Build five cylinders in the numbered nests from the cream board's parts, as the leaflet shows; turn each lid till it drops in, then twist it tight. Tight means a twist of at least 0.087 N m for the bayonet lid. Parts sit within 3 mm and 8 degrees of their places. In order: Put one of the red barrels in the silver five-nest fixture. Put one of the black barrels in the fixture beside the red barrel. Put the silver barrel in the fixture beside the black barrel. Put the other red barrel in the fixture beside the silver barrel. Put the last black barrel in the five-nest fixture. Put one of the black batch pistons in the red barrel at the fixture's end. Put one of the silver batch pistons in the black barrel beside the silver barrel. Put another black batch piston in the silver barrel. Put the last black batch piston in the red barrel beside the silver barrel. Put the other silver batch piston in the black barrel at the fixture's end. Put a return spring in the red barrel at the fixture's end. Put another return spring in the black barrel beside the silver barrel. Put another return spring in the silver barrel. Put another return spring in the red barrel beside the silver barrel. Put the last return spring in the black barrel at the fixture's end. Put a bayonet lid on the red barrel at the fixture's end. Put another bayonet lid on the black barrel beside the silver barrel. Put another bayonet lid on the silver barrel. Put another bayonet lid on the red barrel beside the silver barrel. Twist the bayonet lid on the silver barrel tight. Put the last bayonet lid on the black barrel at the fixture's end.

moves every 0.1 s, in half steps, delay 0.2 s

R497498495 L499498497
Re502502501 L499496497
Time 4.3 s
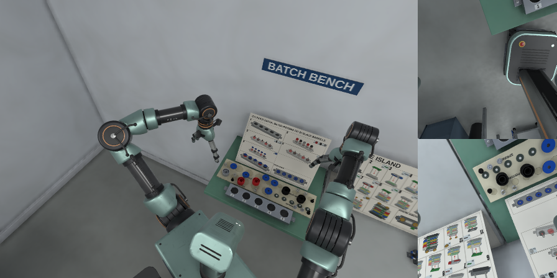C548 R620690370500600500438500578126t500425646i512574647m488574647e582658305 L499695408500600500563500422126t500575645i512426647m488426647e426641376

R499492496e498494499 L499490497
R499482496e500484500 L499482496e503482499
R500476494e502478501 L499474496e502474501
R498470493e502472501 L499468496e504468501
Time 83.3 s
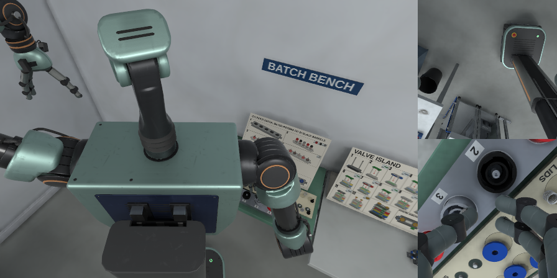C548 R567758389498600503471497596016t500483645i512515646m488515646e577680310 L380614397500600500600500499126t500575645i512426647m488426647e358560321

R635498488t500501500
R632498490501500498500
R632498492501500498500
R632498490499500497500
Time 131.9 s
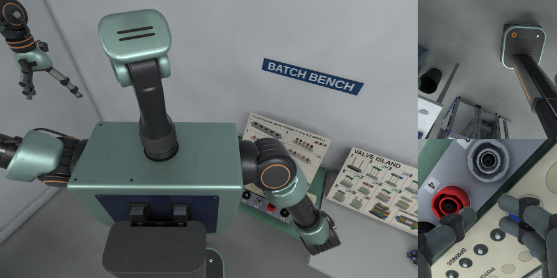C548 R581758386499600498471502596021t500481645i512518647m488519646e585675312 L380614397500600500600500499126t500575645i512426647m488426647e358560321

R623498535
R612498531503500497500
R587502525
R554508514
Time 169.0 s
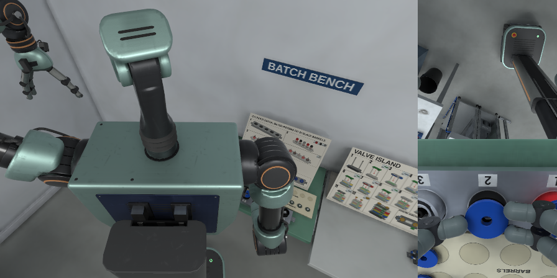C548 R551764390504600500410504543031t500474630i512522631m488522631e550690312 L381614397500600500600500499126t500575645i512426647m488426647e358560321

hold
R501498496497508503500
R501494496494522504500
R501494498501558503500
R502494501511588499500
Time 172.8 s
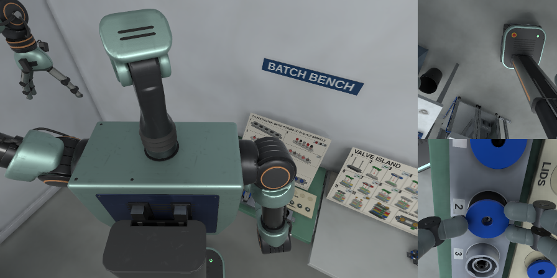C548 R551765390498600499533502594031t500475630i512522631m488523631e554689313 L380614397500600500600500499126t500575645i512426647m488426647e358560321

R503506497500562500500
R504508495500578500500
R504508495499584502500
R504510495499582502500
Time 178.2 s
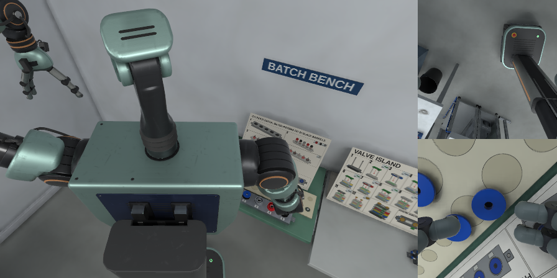C548 R582764418500600499472501596046t500468630i512531630m488531630e570685342 L381614397500600500600500499126t500575645i512426647m488426647e358560321

R501498498500500500500
hold
R500502500
R500506500
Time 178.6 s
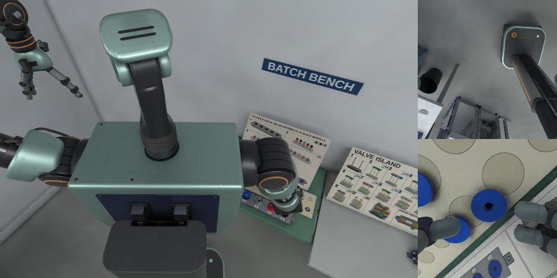C548 R582765418500600500471500596046t500468630i512531630m488531630e570685342 L381614397500600500600500499126t500575645i512426647m488426647e358560321

R500514500
R498526499
R499532497
R501524498
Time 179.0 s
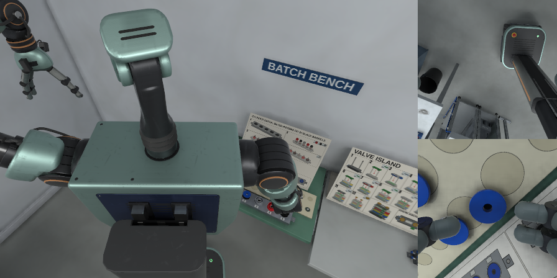C548 R582767418500600500471500596046t500468630i512531630m488531630e568685344 L381614397500600500600500500126t500575645i512426647m488426647e358560321

R502512501
R501506498
R501502498
hold
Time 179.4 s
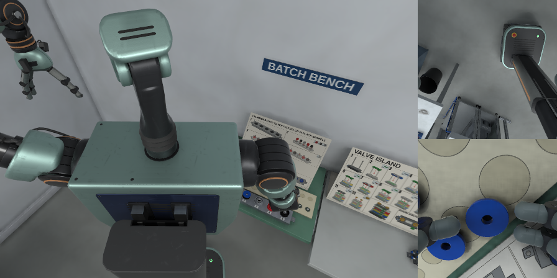C548 R582772419500600500471500596046t500468630i512531630m488531630e567685345 L381614397500600500600500499126t500575645i512426647m488426647e358560321

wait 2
Rt500501500i500498500m500498500
Rt500503500i500495500m500495500
Rt500506500
Rt500506500i500495500m500495500
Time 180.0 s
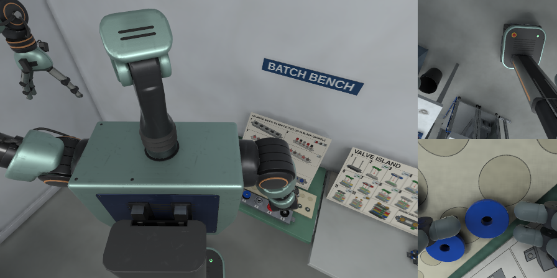C548 R582772419500600500471500596043t500469630i512529630m488529630e567685346 L381614397500600500600500499126t500575645i512426647m488426647e358560321

Ri500495500m500495500
Rt500503500i500495500m500495500
Rt500502500i500495500m500496500
Rt500500499i500499500m500499500
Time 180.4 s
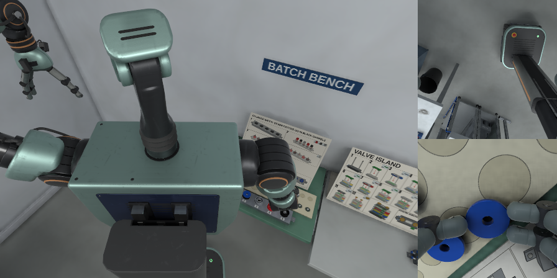C548 R582772419500600500471500596033t500474630i512524630m488524630e567685346 L381614397500600500600500500126t500575645i512426647m488426647e358560321

Rt500506496i500494497m500495497
Rt500512493i500490495m500490495
Rt500515492i500488494m500488494
R501492498
R501484498t500517492i500486494m500486494
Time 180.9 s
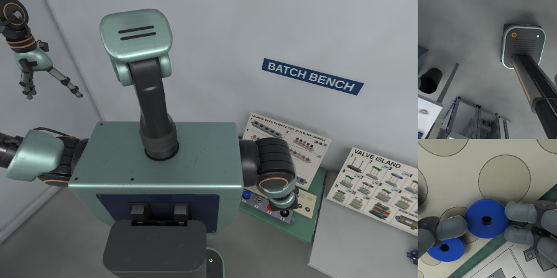C548 R582772419500600500471500596032t500474629i512523631m488522630e567685346 L381614397500600500600500499126t500575645i512426647m488426647e358560321

R499464496500498500500
R497446491500496500500
R491448472500482500500
R479464449499464502500
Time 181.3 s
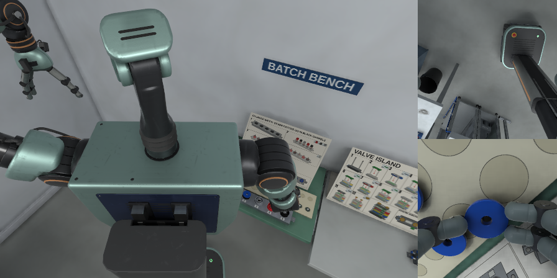C548 R582767418500600500470500595031t500474630i512522631m488522630e569685342 L381614397500600500600500499126t500575645i512426647m488426647e358560321

R469480422499446502500
R460492404500434500500
R457498397500428500500
R457498401500430500500
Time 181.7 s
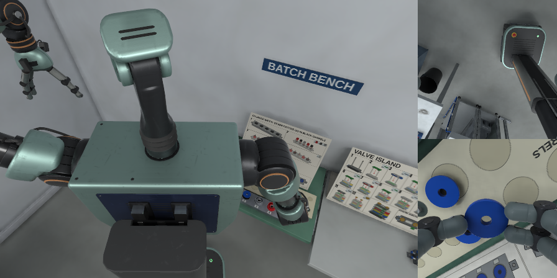C548 R577760406500600500443500582031t500474630i512522631m488522630e572685325 L381614397500600500600500499126t500575645i512426647m488426647e358560321

R467500421499444502500
R477504444499460502500
R488506473500478500500
R495508490
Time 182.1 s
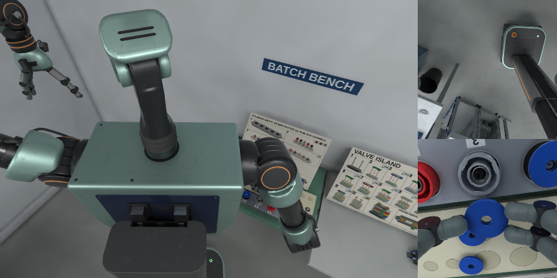C548 R568760387500600500413500548031t500474630i512522631m488522630e573682309 L380614397500600500600500499126t500575645i512426647m488426647e359560321

hold
hold
R501498498
hold
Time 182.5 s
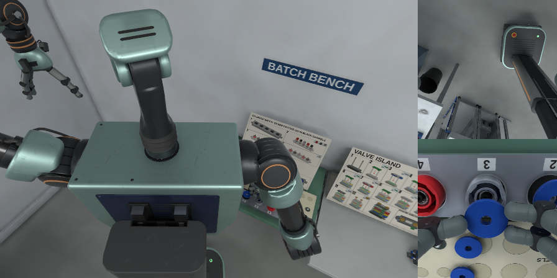C548 R567761385500600500410500543031t500474630i512522631m488522630e572682308 L381614397500600500600500500126t500575645i512426647m488426647e359560321

hold
R499502496501500498500
R499504491500500494500
R494506487507500492500
R493508483513500492500
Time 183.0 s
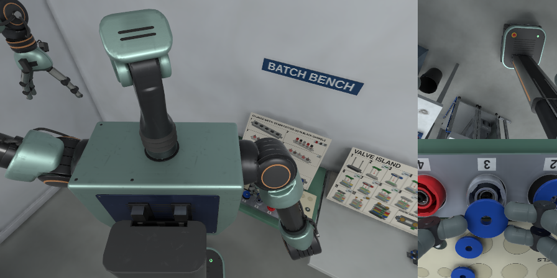C548 R567762385501600500410501543031t500474630i512522631m488522630e570683308 L381614397500600500600500499126t500575645i512426647m488426647e358560321

R494508485510500495500
R498506493
R499504496
R500504494497500501500
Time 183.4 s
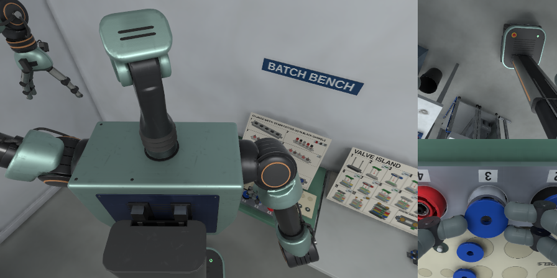C548 R566763382506600506410503543031t500474630i512522631m488522630e568682303 L380614397500600500600500499126t500575645i512426647m488426647e359560321

R499502496492500504500
R503502497490500505500
R503502499490500505500
R500502500490500505500
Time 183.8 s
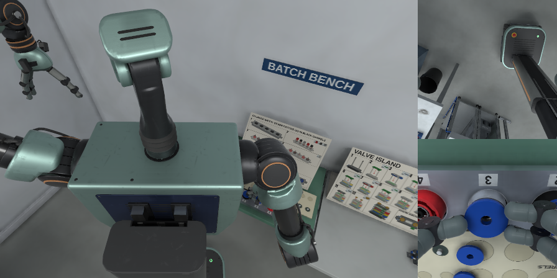C548 R566764382505600503410503543031t500474630i512522630m488522630e568683304 L381614397500600500600500500126t500575645i512426647m488426647e358560321

hold
R501504498497500501500
Rt500518490m500487495
hold
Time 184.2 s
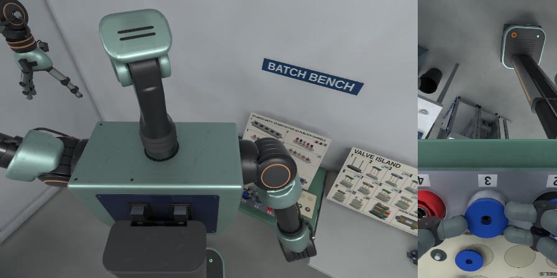C548 R566764382502600498410503543031t500474630i512522631m488522630e568683307 L381614397500600500600500499126t500575645i512426647m488426647e358560321

hold
R503498499499508502500
R503494499499524502500
R502494501504556499500
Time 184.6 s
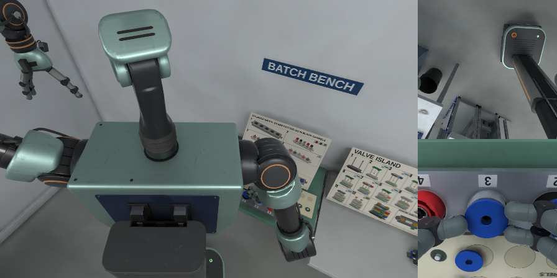C548 R566764382502600498410503543031t500474630i512522631m488522630e569683307 L380614397500600500600500499126t500575645i512426647m488426647e358560321

R502494501511586498500
R503498499513588498500
R501502496513572498500
R499504496506542500500
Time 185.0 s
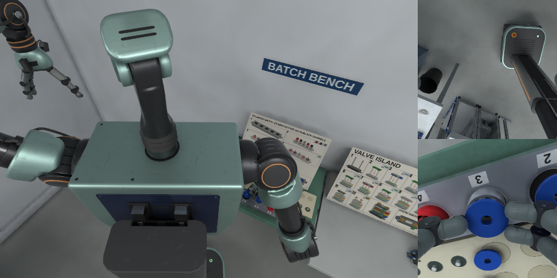C548 R566763382502600501439500579031t500474630i512523631m488522631e570682305 L381614397500600500600500499126t500575645i512426647m488426647e359560321

R497502495499514502500
R499502496494502504500
R503502499490500505500
R502502501488500504500
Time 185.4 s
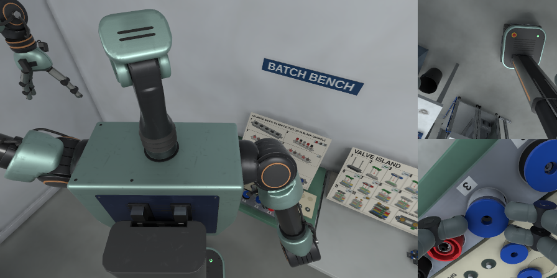C548 R566764382503600504461498592031t500474630i512523631m488522631e569682304 L380614397500600500600500500126t500575645i512426647m488426647e358560321

R498502499490500505500
R498502499
R501504498
hold
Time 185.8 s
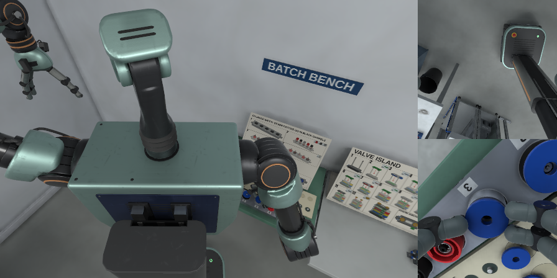C548 R566764382499600497462503592031t500474630i512523631m488522631e570683308 L381614397500600500600500499126t500575645i512426647m488426647e358560321

hold
hold
R503498499501508504500
R503494499502522507500
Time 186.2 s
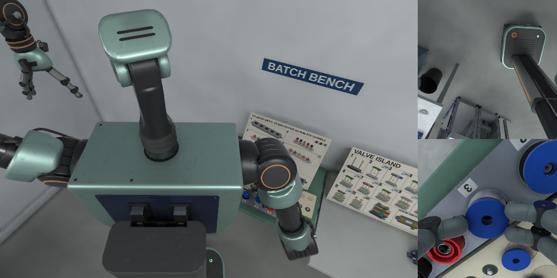C548 R566764382499600497462503592031t500474630i512523631m488523631e570683308 L380614397500600500600500499126t500575645i512426647m488426647e358560321

R504494499508556503500
R503496499513586500500
R501498496515590499500
R501500498513572498500
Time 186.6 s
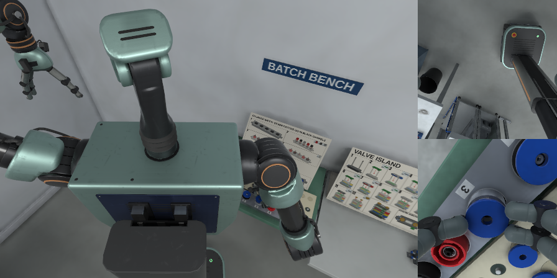C548 R567764382497600501490499600031t500475630i512523631m488523631e573681305 L381614397500600500600500499126t500575645i512426647m488426647e359560321

R499502496506542500500
R498504493499514502500
R501502496494502504500
R503502499490500505500
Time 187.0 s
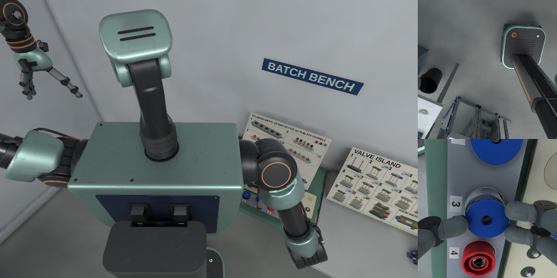C548 R567764382499600509532492594031t500475630i512523631m488523631e573680302 L380614397500600500600500500126t500575645i512426647m488426647e359560321

R500504500488500504500
R498502499490500505500
R501502498
R503504499
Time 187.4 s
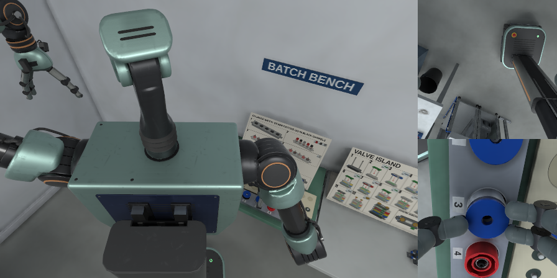C548 R566764382496600503533499594031t500475630i512523632m488523631e573681305 L381614397500600500600500500126t500575645i512426647m488426647e358560321

hold
hold
hold
R503500499499498496500t500516491i500485492m500486494
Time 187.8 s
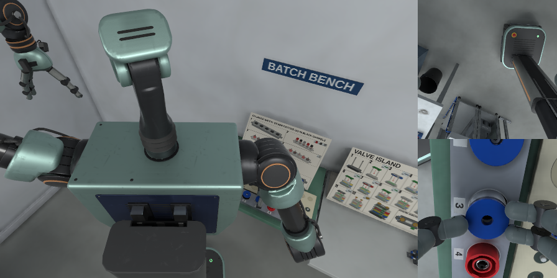C548 R566764382495600501533501594031t500475630i512523632m488523631e573681306 L380614397500600500600500499126t500575645i512426647m488426647e358560321

R500498500498498489500
R497498501495500484500
R497496501494500481500
R498496499496500482500
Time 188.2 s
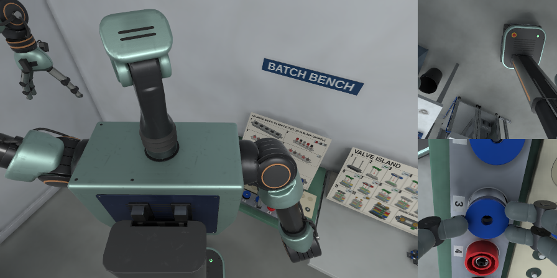C548 R566764382502600498533501594031t500475630i512523631m488523631e569683307 L381614397500600500600500499126t500575645i512426647m488426647e359560321

R498496499496500486500
R501494498500500500500
R503490499503500509500
R503492497503500509500
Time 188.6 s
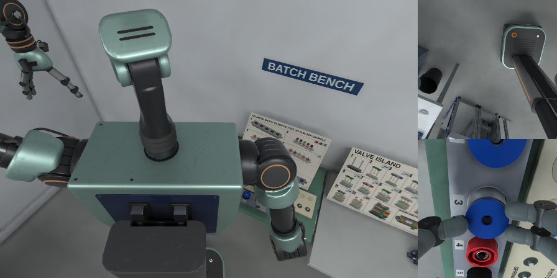C548 R566763382510599496533500594031t500475630i512523631m488523631e564685308 L380614397500600500600500499126t500575645i512426647m488426647e359560321

hold
hold
hold
hold
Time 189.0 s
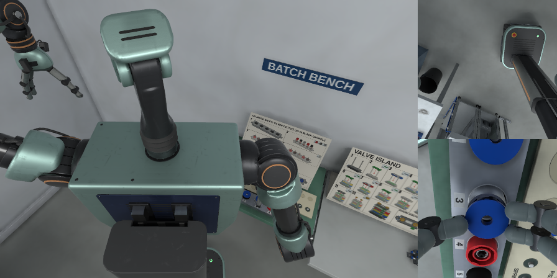C548 R566762382506600497533501594031t500475630i512523631m488523631e567684307 L381614397500600500600500499126t500575645i512426647m488426647e359560321

hold
R503496499500496500500
R503492499499486502500
R504494501499460504500
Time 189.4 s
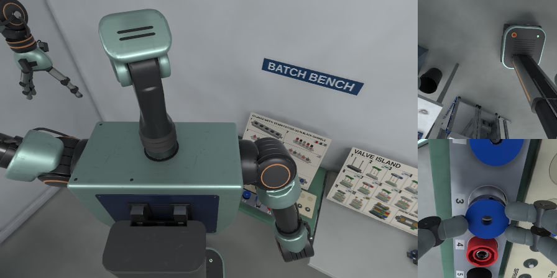C548 R566762382506600497533501594031t500475630i512523631m488523631e567684307 L380614397500600500600500499126t500575645i512426647m488426647e359560321

R506498502498434506500
R507498504500412506500
R509498505500402506500
R507498504500404506500
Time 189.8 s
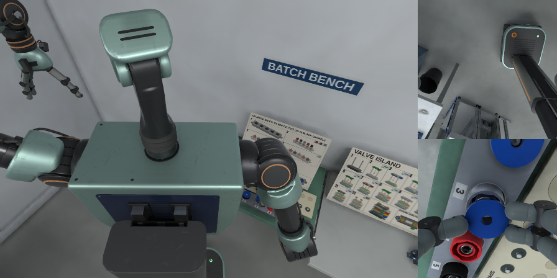C548 R567762383504600498489502599031t500475630i512523631m488523631e570683307 L381614397500600500600500499126t500575645i512426647m488426647e359560321

R507500504500416506500
R506500502501442504500
R504498501501466503500
hold
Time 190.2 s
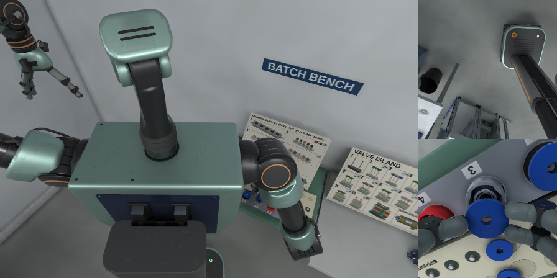C548 R568762384500600499434500576031t500475630i512523631m488523631e573682308 L381614397500600500600500499126t500575645i512426647m488426647e358560321

R501498498500496500500
hold
hold
R496502499497500503500
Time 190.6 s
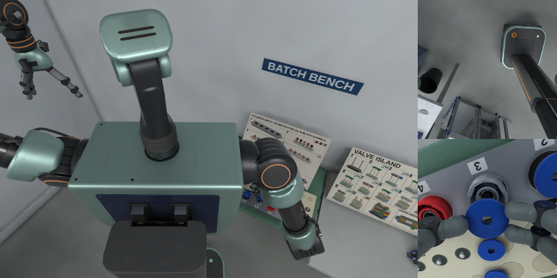C548 R569761384500600499430500571031t500475630i512523631m488523631e573681308 L381614397500600500600500499126t500575645i512426647m488426647e358560321

R491504495496500505500
R489506490503502499500
R490508486509502492500
R493508489507500492500
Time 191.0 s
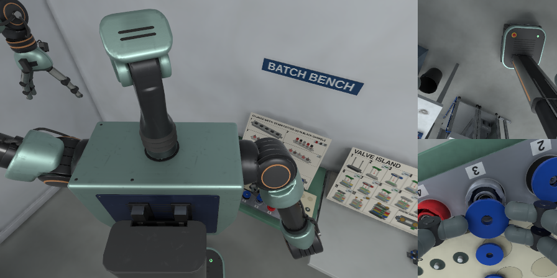C548 R567762383499600499430500571031t500475630i512523631m488523631e572682308 L381614397500600500600500499126t500575645i512426647m488426647e358560321

R496506494
R497504497500500500500
R497502495499500504500
R499502496494500506500
